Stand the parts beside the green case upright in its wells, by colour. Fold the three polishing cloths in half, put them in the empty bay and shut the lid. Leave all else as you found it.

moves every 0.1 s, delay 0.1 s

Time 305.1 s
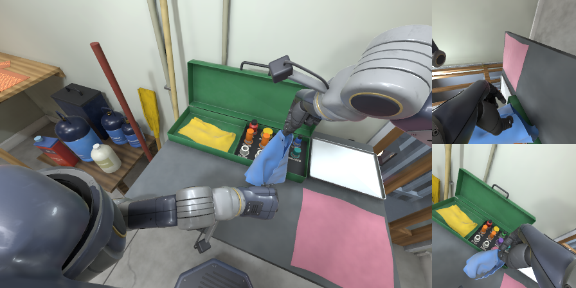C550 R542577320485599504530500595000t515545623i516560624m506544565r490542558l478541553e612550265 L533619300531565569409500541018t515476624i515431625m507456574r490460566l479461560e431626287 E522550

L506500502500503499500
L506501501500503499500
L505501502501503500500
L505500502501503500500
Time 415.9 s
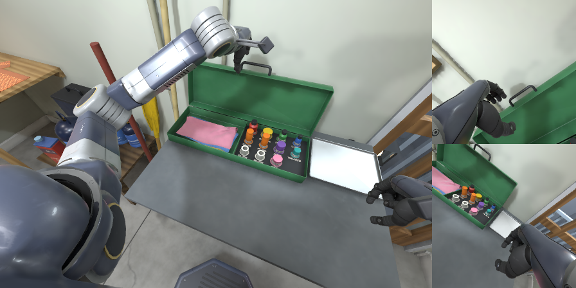C550 R586598282490599503530500595016t515525624i515569625m506544574r490540566l479539560e620593203 L523567390517589542466545417049t515485625i521422626m504421626r488420622l473420610e436570331 E522550

L511498509497500501500t500492500i500505500m500506500r500505500l500507499
L511498510497500501500t500497500i500505500m500505500r500505500l500503499
L511499510498500501500t500500499i500501500m500501500l500504500
L511498509498500501500t500496499i500505499m500503499l500502500
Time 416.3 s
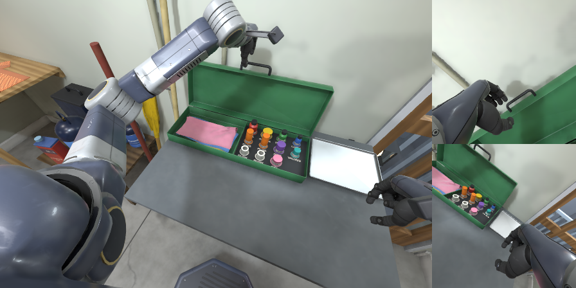C550 R586598282490599503530500595016t515525624i515569625m506544574r490540566l479539560e620593203 L528567394515592537465540415035t515479625i521429626m504429626r488428622l473425609e443567333 E522550

L511498509497500501500t500498500i500501500m500501500e516491503
L511499509497500501500t500496500i500503500m500502500e514491502
L510500509497500501500t500500501i500499500m500500501
L509502509497500501500m500499500
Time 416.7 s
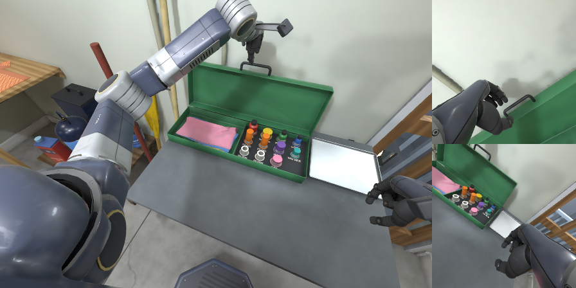C550 R586599282490599503530500595016t515525624i515569625m506544574r490540566l479539560e619594203 L533567399514594532464535414030t515476624i521431625m504430626r488429622l473427609e450563334 E522550

L509503510497500501500t500501500m500499500
L509504510497500501500
L508505509498500501500
L508507508498500501500
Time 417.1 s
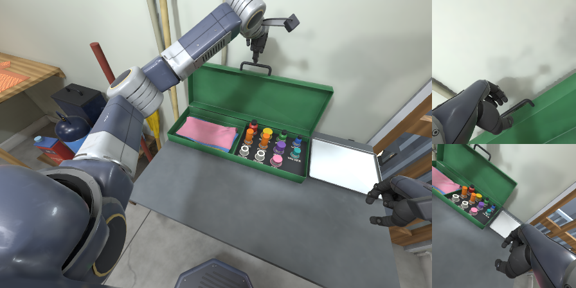C550 R586599282490599503530500595016t515525624i515569625m506544574r490540566l479539560e619594203 L537570403512595528463530412032t515477624i521430625m504429626r488429622l473427609e457561334 E522550

L506507508497500501500
L505505507498500501500
L504503504499500501500
L502502502
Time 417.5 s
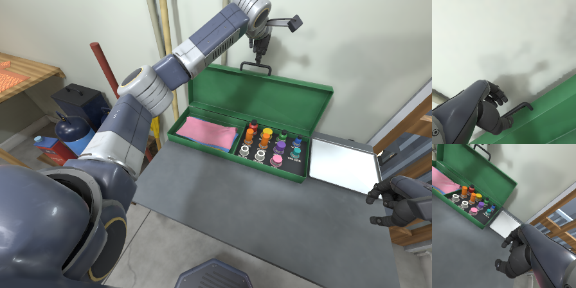C550 R586599282490599503530500595016t515525624i515569625m506544574r490540566l479539560e619594203 L540572406510596524463526411032t515477624i521430625m504429626r488429622l473427609e462561334 E522550

hold
hold
R499499500 L498500499
hold
L499500499499500500500
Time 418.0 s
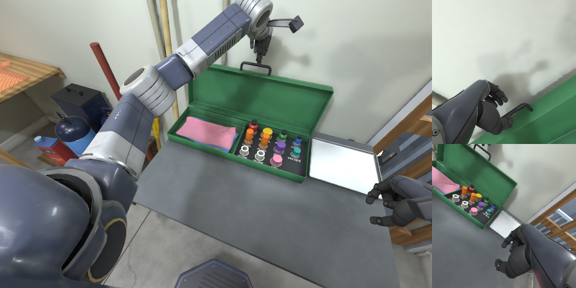C550 R586599282490599503530500595016t515525624i515569625m506544574r490540566l479539560e619593203 L541573407510596524463526411032t515477624i521430625m504429626r488429622l473427609e462561334 E522550

L499499499
hold
hold
hold
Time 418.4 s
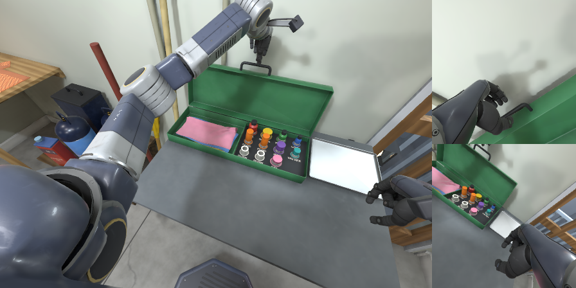C550 R586599282490599503530500595016t515525624i515569625m506544574r490540566l479539560e619593203 L541573407510597523463525411032t515477624i521430625m504429626r488429622l473427609e463560334 E522550

hold
L499501500
L499503500
L499506501
L500509502
L500513502
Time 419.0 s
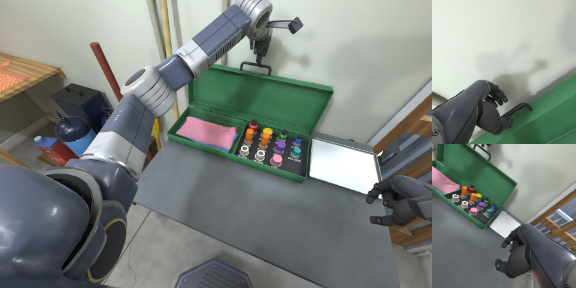C550 R586599282490599503530500595016t515525624i515569625m506544574r490540566l479539560e619593203 L541575407510597524463525411032t515477624i521430625m504429626r488429622l473427609e463562334 E522550

L501514503
L500513503501499500500
L500511501
L500506500
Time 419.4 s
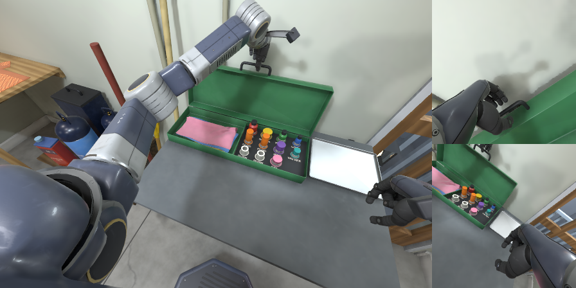C550 R586599282490599503530500595016t515525624i515569625m506544574r490540566l479539560e619593203 L541581409509597524463526411032t515477624i521430625m504429626r488429622l473427609e463565333 E522550

L499503500e499498500
Le500498500
hold
hold
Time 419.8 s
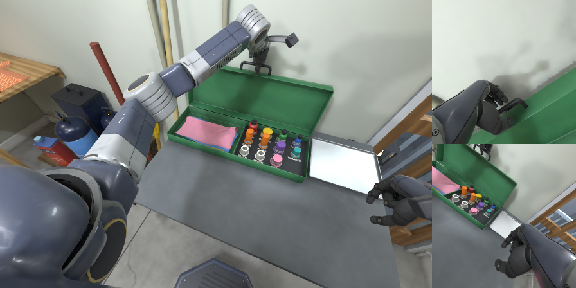C550 R586598282490599503530500595016t515525624i515569625m506544574r490540566l479539560e619593203 L541582409509597524463526411032t515477624i521430625m504429626r488429622l473427609e463565333 E522550

hold
Lt500495500i500503500m500505500r500505500l500504500
Li500504500m500506500r500506500l500505500
Lt500495500i500504500m500506500r500506500l500505500
Lt500495500i500504500m500506500r500506500l500505500
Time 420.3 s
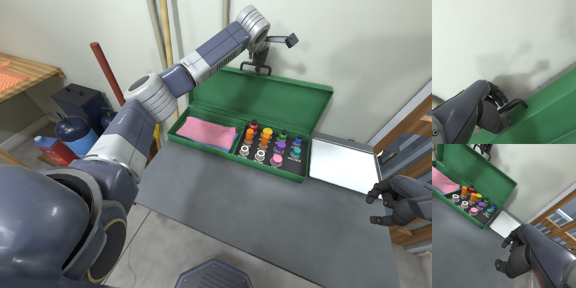C550 R586599282490599503530500595016t515525624i515569625m506544574r490540566l479539560e619593203 L542583409509597524463526411024t515473624i521433625m504434626r488434622l473431609e463565333 E522550

Lt500496500i500504500m500506500r500506500l500505500
Lt500496500i500504500m500506500r500506500l500505500
Lt500496500i500504500m500506500r500506500l500505500
Lt500495500i500504500m500506500r500506500l500505500
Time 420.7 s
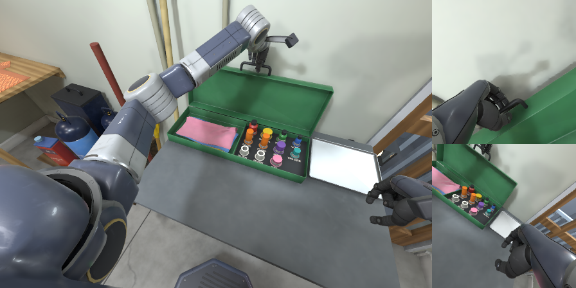C550 R586599282490599503530500595016t515525624i515569625m506544574r490540566l479539560e619593203 L542583409509597524463526411013t515468624i521438625m504441626r488441622l472437609e463565333 E522550

Lt500495500i500505500m500506499r500506499l500505500
Lt500495500i500505500m500506499r500501499l500505500
Lt500499500i500505500m500501499l500505500
Lt500500499i500505500l500505500
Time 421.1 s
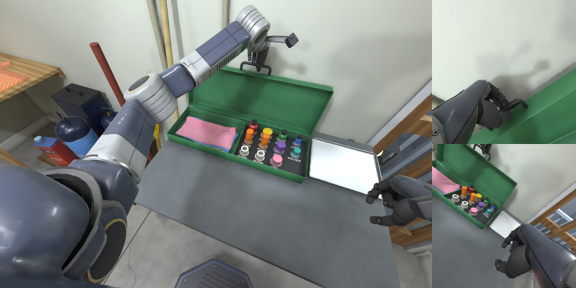C550 R586599282490599503530500595016t515525624i515569625m506544574r490540566l479539560e619593203 L542583409509597524463526411004t515463625i521444625m504446626r487444622l472443609e463565333 E522550

Li500505500
Lt500490497i500503498m500504498r500502499l500504500
Lt501482494i500507496m500507497r500503499l501501500
Lt502475491i499510495m500508497r501503499l501502499
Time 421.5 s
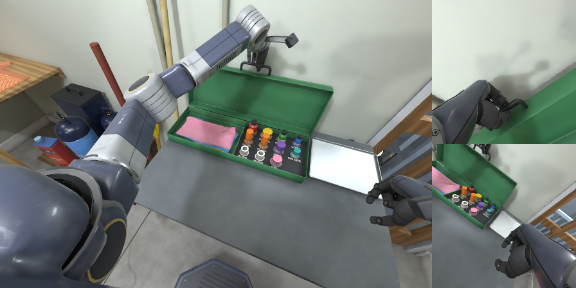C550 R586599282490599503530500595016t515525624i515569625m506544574r490540566l479539560e619593203 L542583409509597524463526411001t515463624i521446625m504446625r487443622l472447610e463565333 E522550

L499498499500500499500t503477491r501503499l501503499
L499498499r501504499
Lm501506497r500503499
hold
